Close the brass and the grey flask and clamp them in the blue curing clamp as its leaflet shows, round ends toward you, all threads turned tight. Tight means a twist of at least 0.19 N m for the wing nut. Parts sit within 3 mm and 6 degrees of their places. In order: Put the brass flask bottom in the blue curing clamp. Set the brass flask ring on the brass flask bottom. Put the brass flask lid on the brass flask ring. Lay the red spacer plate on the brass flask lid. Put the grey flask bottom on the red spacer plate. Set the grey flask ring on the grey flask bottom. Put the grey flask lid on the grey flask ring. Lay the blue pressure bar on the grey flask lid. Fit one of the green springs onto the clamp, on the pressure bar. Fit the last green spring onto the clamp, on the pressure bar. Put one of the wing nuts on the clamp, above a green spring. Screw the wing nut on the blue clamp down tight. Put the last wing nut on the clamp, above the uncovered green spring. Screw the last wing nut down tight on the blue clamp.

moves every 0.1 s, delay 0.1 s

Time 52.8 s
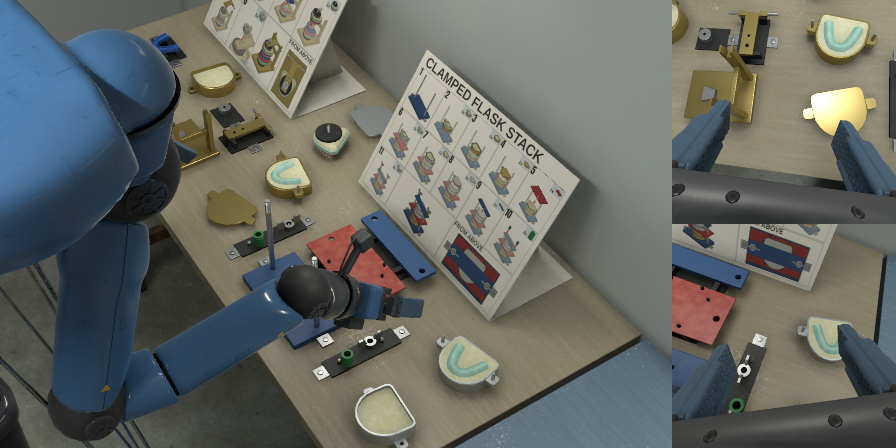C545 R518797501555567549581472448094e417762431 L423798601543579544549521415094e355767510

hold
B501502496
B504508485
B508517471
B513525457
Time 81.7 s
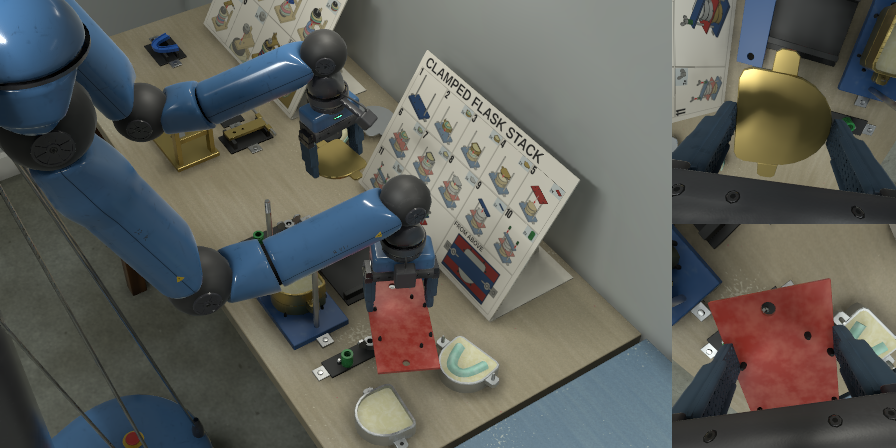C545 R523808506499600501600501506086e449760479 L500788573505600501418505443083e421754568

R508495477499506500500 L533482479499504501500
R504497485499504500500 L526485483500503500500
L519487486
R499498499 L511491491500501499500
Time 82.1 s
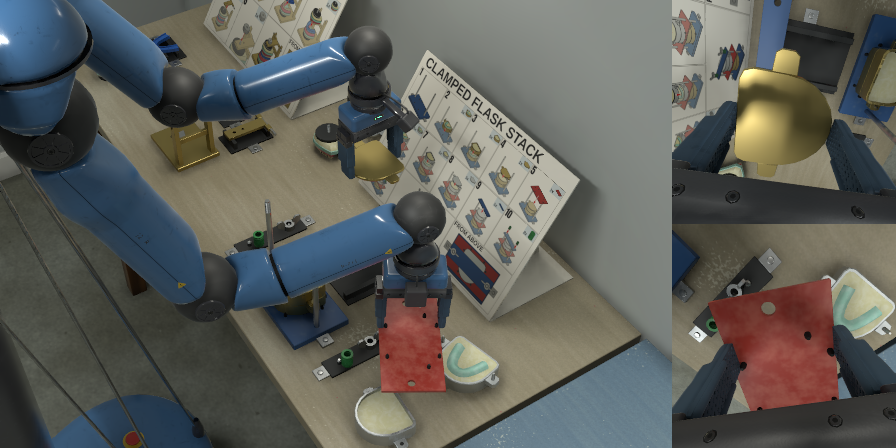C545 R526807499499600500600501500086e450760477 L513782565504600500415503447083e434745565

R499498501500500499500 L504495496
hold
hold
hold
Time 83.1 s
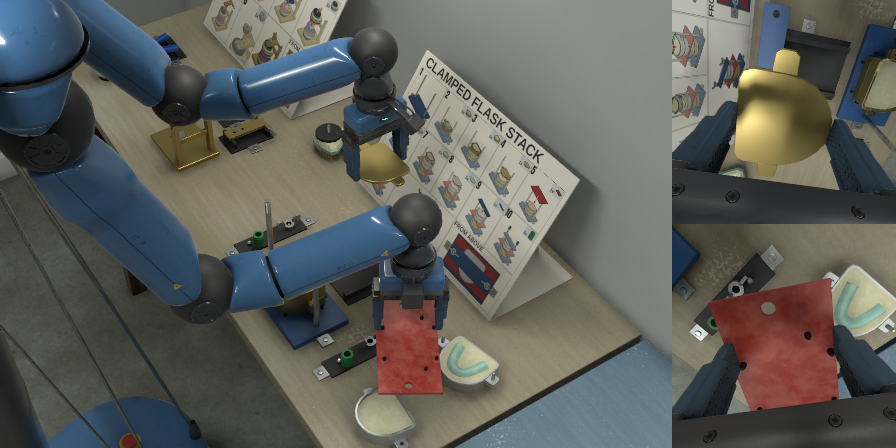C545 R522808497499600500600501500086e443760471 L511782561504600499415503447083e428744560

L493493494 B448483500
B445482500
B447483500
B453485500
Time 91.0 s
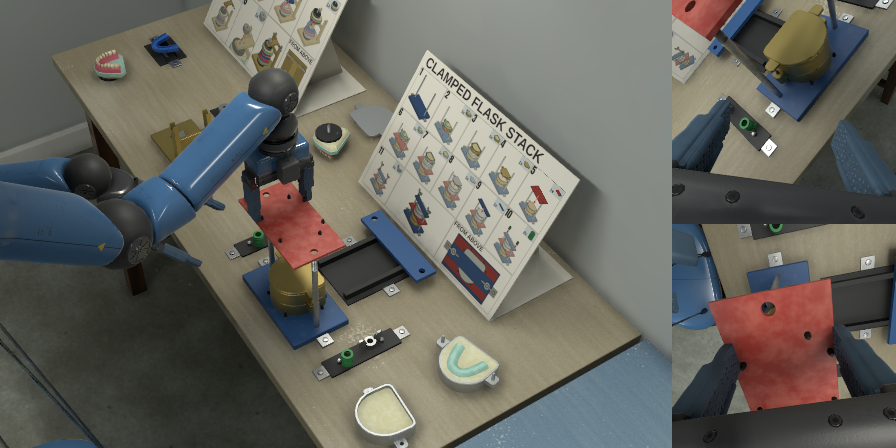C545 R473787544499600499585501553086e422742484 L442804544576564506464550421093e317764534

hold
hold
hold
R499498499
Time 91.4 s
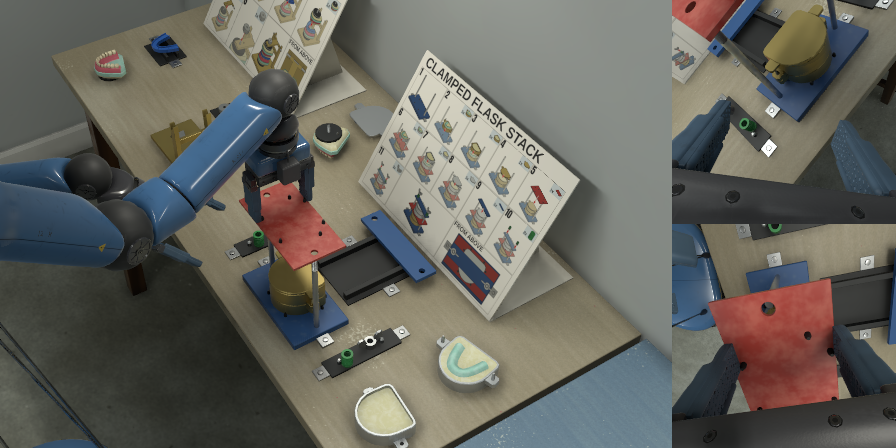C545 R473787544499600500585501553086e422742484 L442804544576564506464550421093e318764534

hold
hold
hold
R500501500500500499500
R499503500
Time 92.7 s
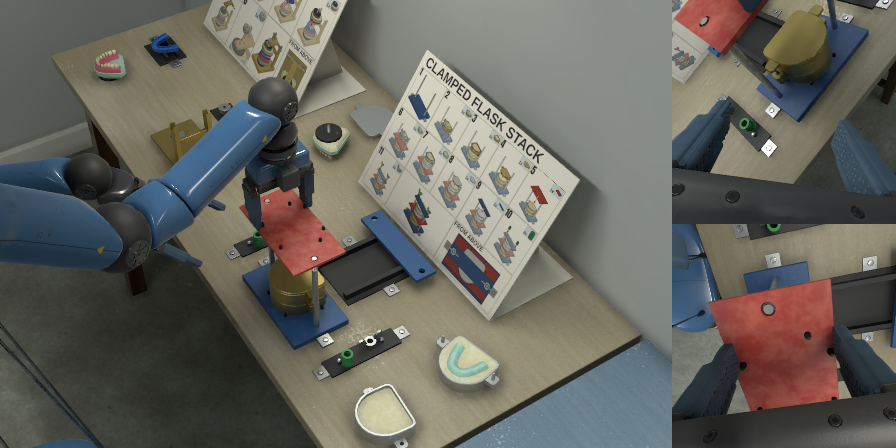C545 R473791544500600500585500553086e421743484 L442804544576564506464550421093e318764534

R500504500
R500504500
R500504500
R500504500
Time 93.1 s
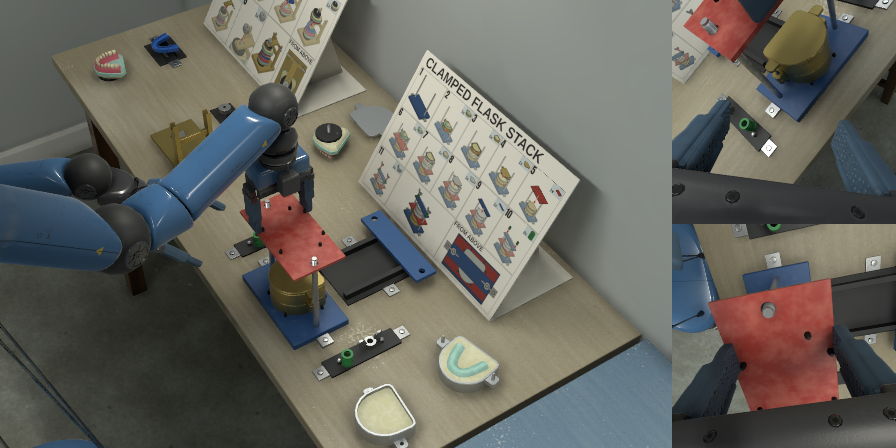C545 R473794544500600500585500553086e421743483 L442804544576564506464550421093e318764534

R499504500
R499503500
R500503500
R500503499
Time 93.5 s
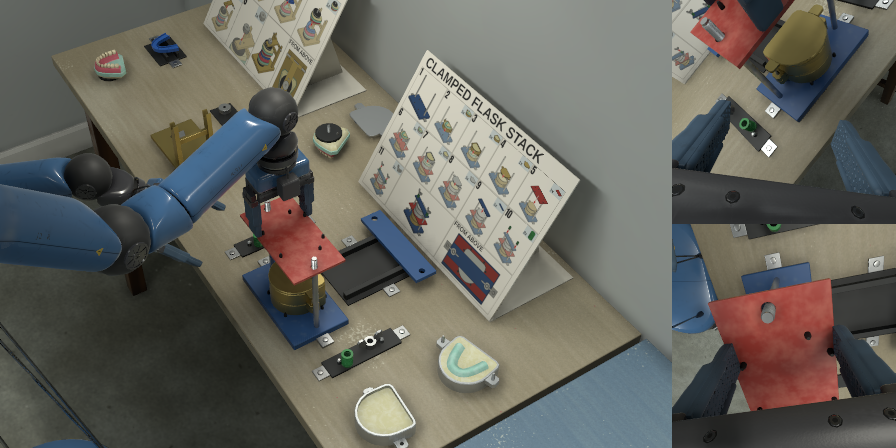C545 R473796544500600500585500553086e421743483 L442804544576564506464550421093e318764534

R500502499
hold
hold
hold
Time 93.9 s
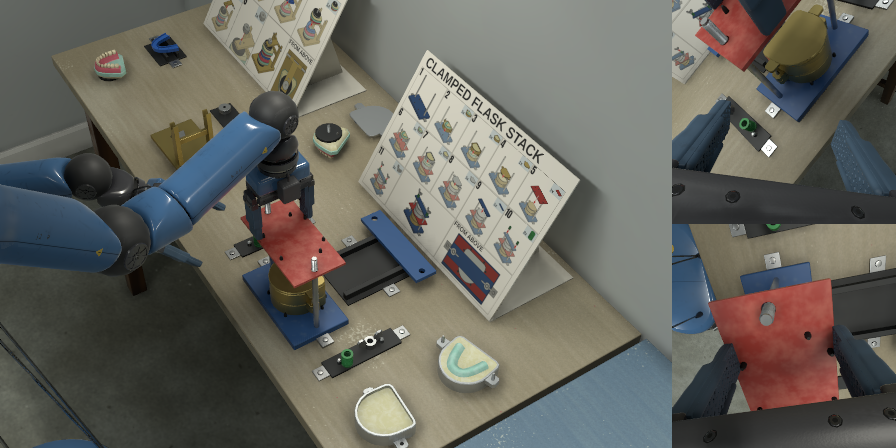C545 R473797544500600500585500553085e421743483 L442804544576564506464550421093e318764534

R499509500
R500520500
R500527500
R500529500
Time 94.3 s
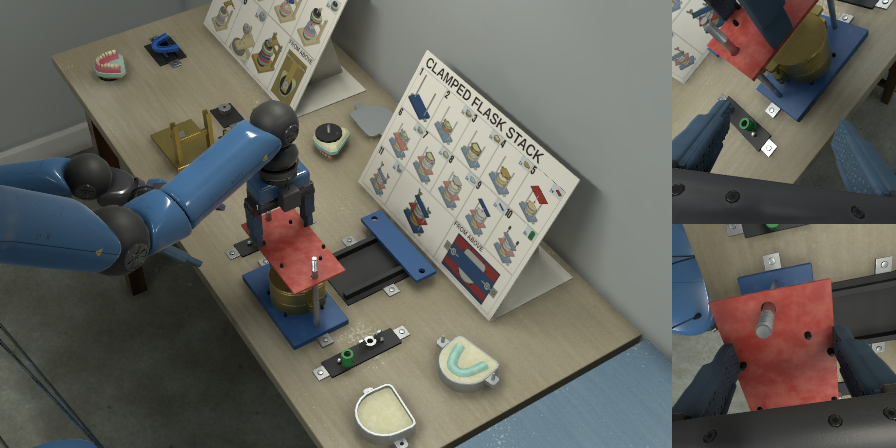C545 R473805544500600500585500553085e421743483 L442804544576564506464550421093e318764534

R500527500
R500523500
R499518500
R499513499
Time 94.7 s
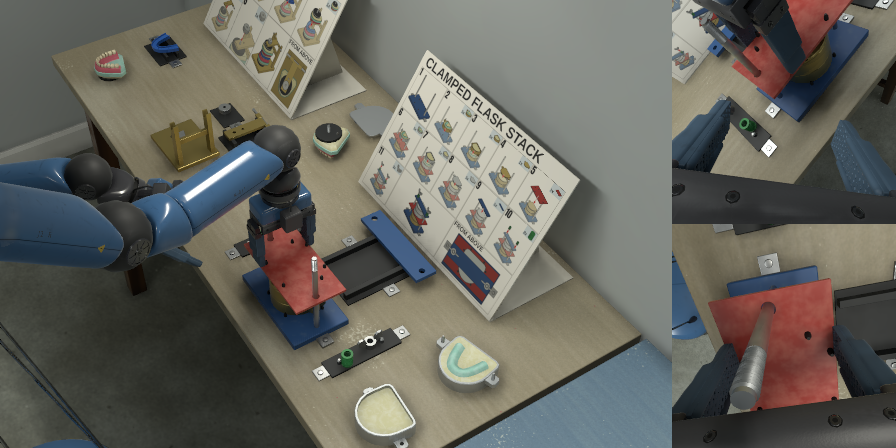C545 R473816544500600500585500553085e422742484 L442804544576564506464550421093e318764534

hold
R500500500
hold
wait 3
R500500500
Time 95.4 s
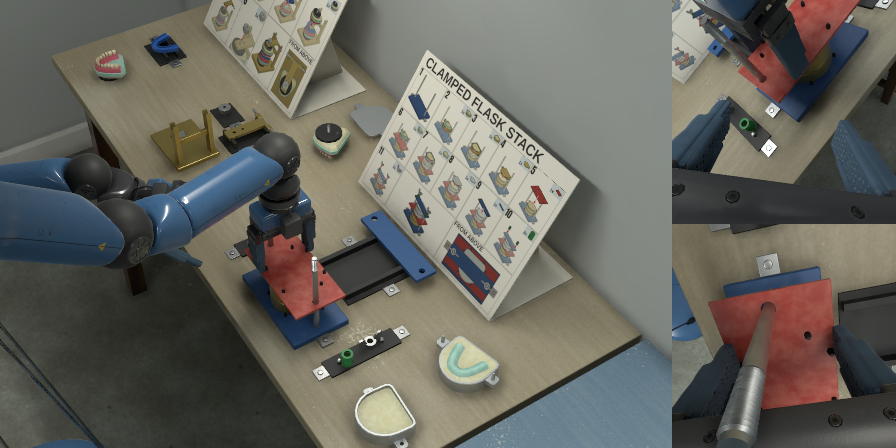C545 R473818544500600500585500553086e422741485 L442804544576564506464550421093e318764534

hold
hold
R500501500500501500510
hold
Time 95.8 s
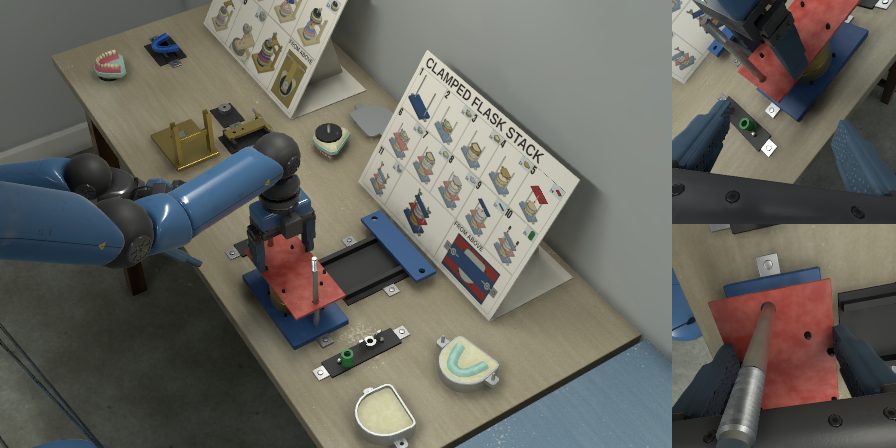C545 R473818544500600500585500552086e422741485 L442804544576564506464550421093e318764534

hold
hold
hold
hold
R500494499501500499500
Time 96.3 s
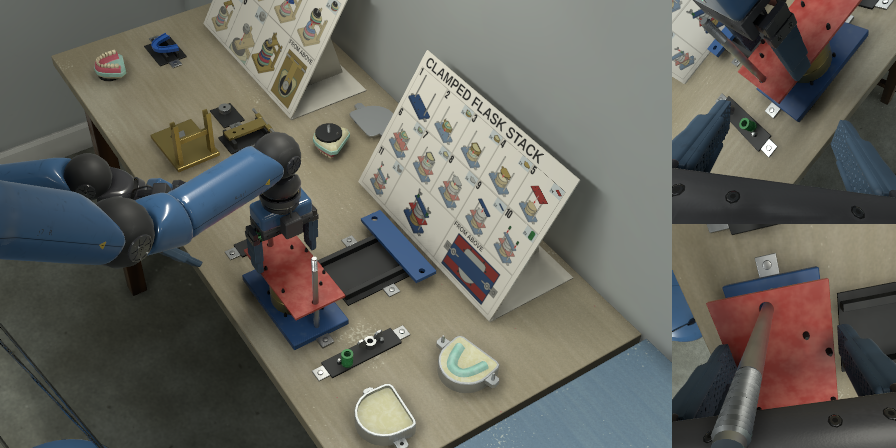C545 R473818544500600500586500552094e422741485 L442804544576564506464550421093e318764534

R502481497503499497500
R505475492506499493500
R508477486511499489500
R510480482514499486500
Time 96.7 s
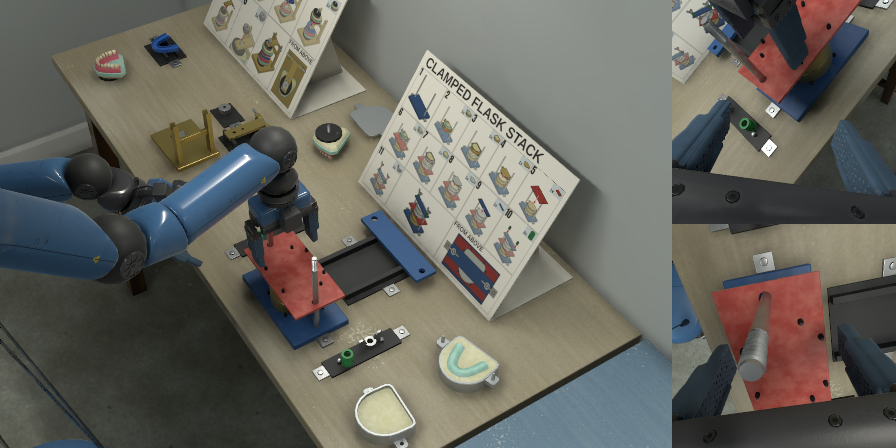C545 R475810542507599507585490552094e416750475 L442804544576564506464549421093e318764534

R513481475516499482500 L506493497499500499500
R515480467519499477500 L516485495497500499500
R516479457519499473500 L526476492495500500500
R516477449516499471500 L535467489493500500500
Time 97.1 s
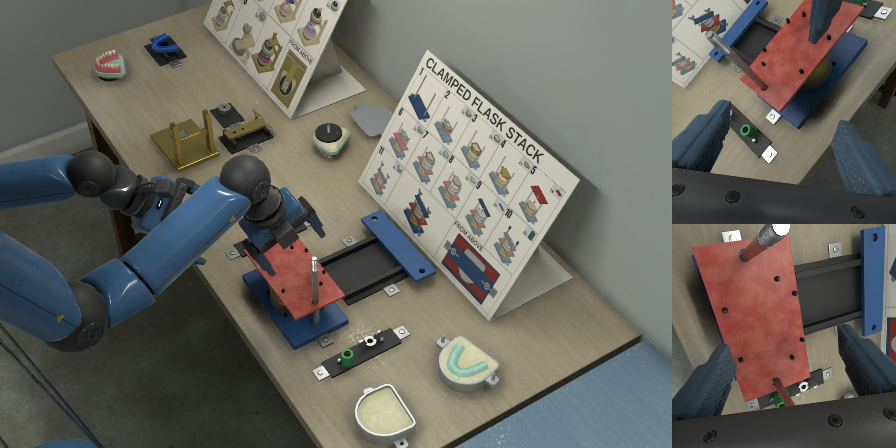C545 R480801530536588532575452546094e399764453 L447800543577564504464547419093e324766535

R514483446510500473500 L542464485491500506500
R511495446504501479500 L546465482490500514500
R509508453499502486500 L544471482491501521500
R507519462497502492500 L539479483493502527500
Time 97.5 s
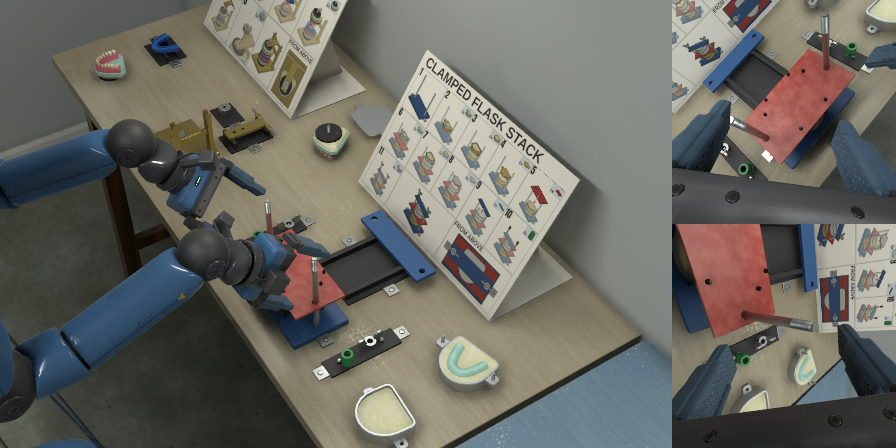C545 R485796506563566542553425539094e381767437 L465785536567574494459531414093e355766537

R504521472496502496500 L531484486495501528500
R501518479496501498500 L521486489497501525500
R500511487497501499500 L513489491498501520500
R499504495 L508492493499500516500
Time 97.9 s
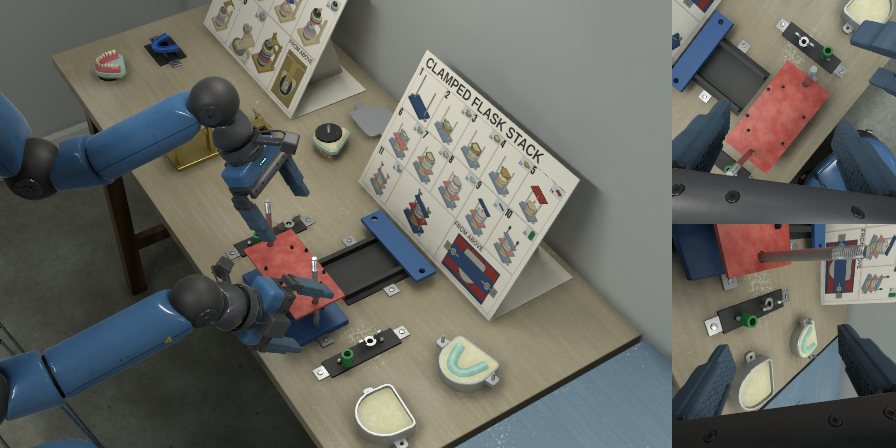C545 R487804495567564537549424542094e377767435 L478778530534593488450507413093e386754536

L504495496499500510500
hold
hold
L500499501
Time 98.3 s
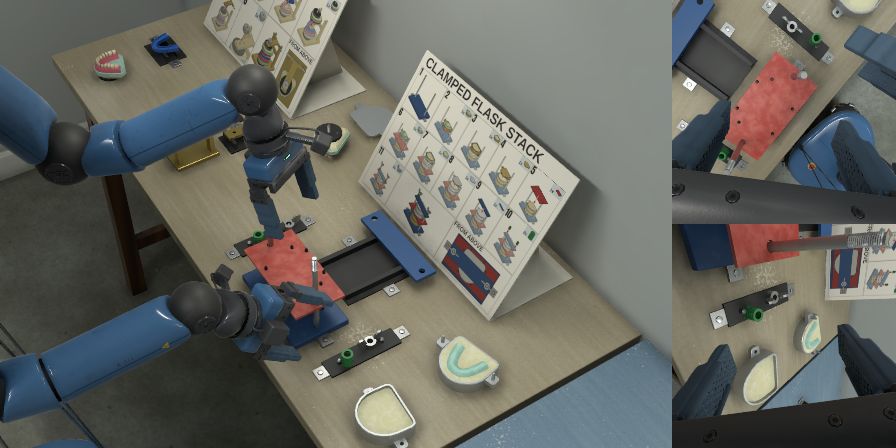C545 R487805494567564536549424543094e377767434 L479777528522597487450499413093e392750536

L500499500
L501499500
hold
hold
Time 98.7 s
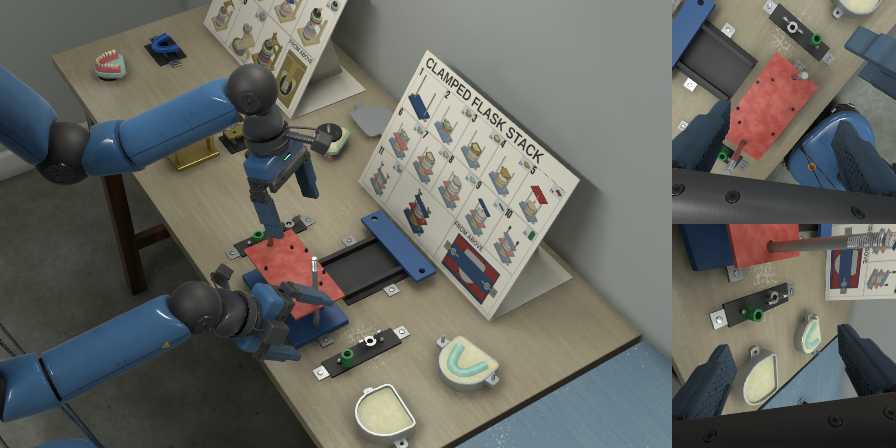C545 R487805494567564536549424543094e377767435 L480776528522597487450500413093e392750536

hold
B501500499
B505499497
B509498495
B514497492
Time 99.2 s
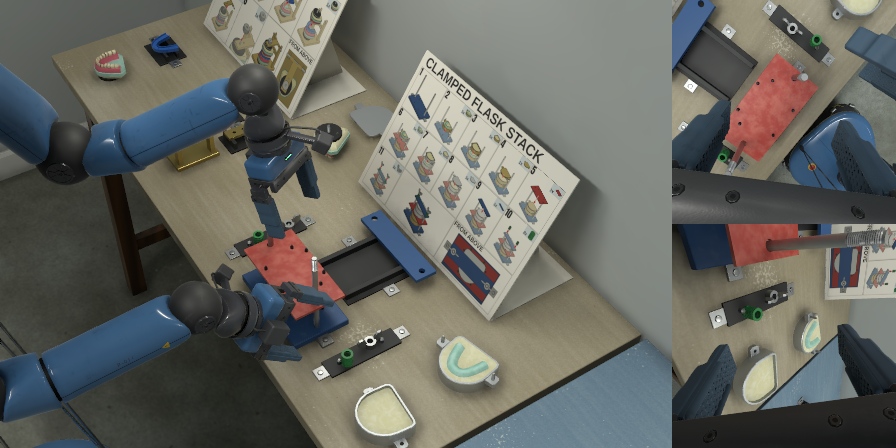C545 R488804494568564536549424542094e379767435 L481776528523596486449500414093e395750536

B518496489
B523495487
B526494485
B529493483
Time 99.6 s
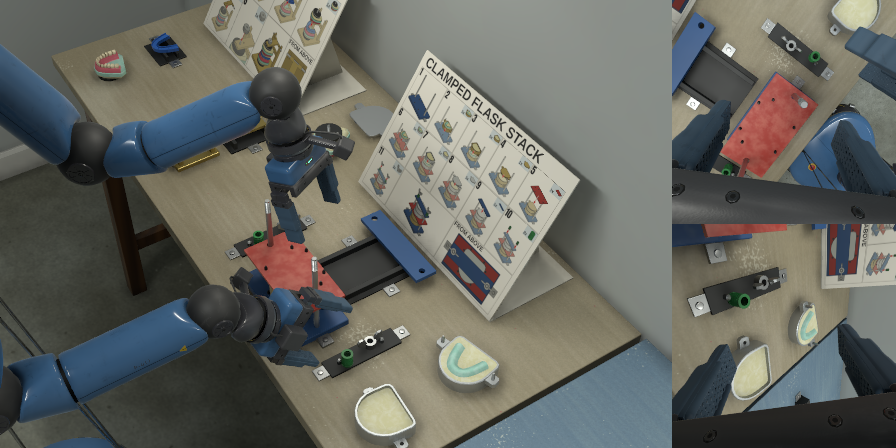C545 R497804490569564534551424540094e387767435 L492776524522596486446500416093e407750536

B531493481
B533493480
B534492479
B535492479
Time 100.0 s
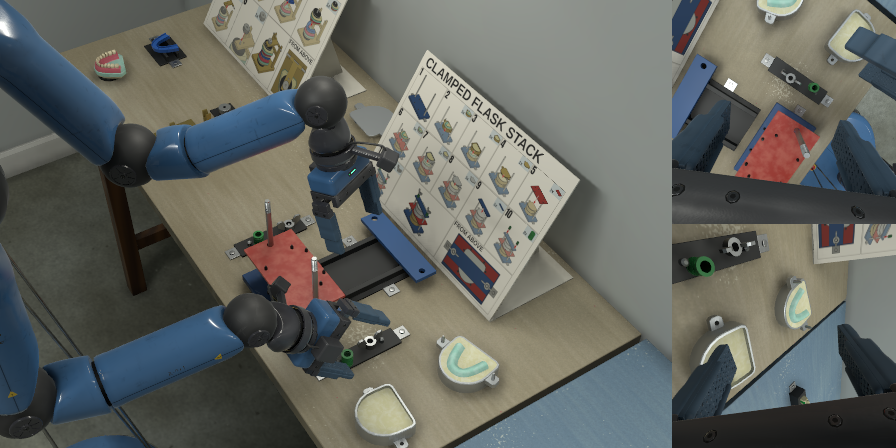C545 R512804483571564529553424537094e399767434 L509776518521597484441500419093e425750534

B536492479
B536492479
B534491479
B532492480
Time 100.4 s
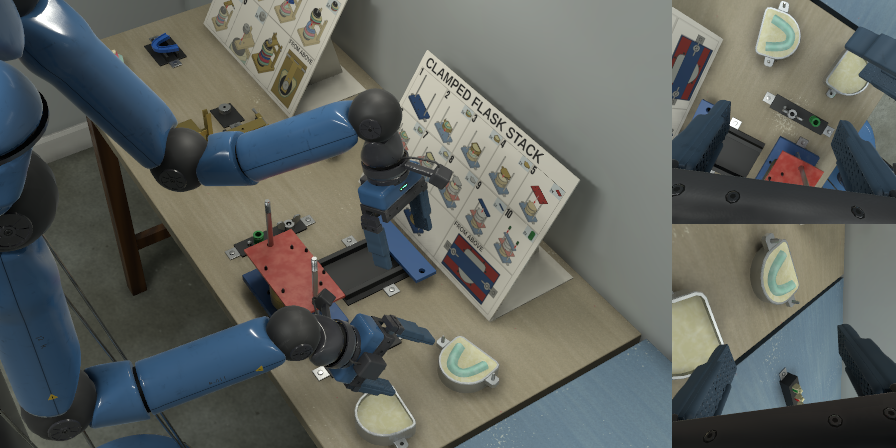C545 R528805475572564525556424534094e412767433 L527776509520597483436500423093e444750531

R499499499 L499499500 B531493481
B529494483
B526494485
B522495487
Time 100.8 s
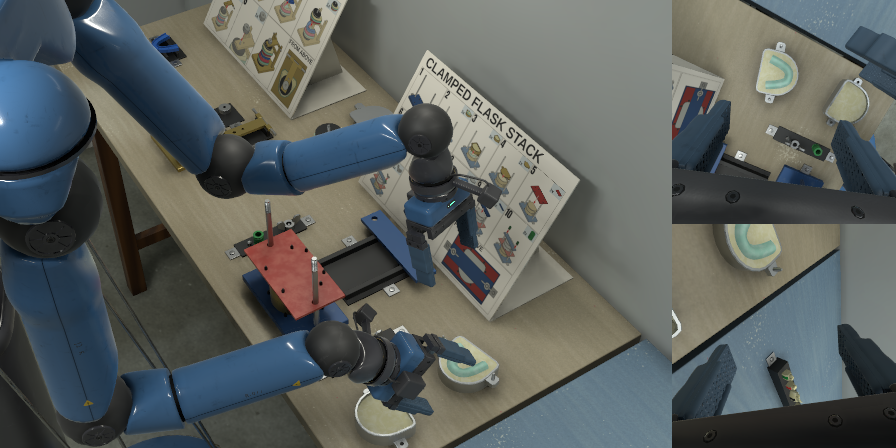C545 R541805466574564521558424531094e422767432 L542776501519597482432500427093e460750527

B518496489
B514497491
B509498494
B504499497
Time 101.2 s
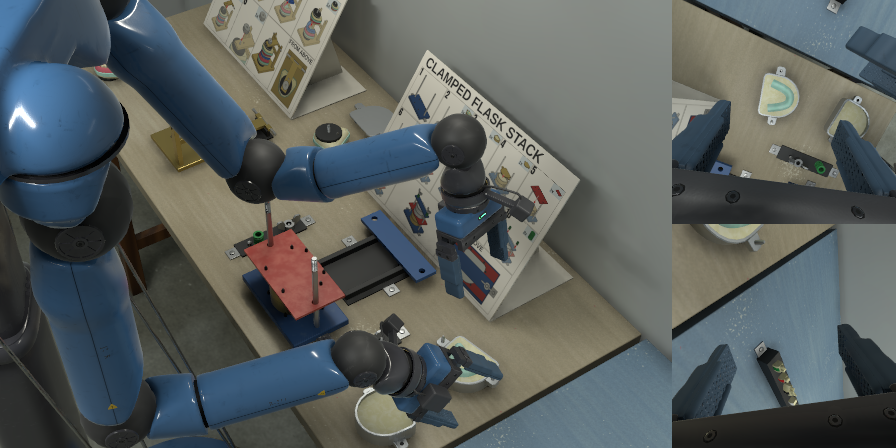C545 R549805461574564518559424529094e427767431 L551777496518597481430500429093e468750525

hold
hold
hold
hold
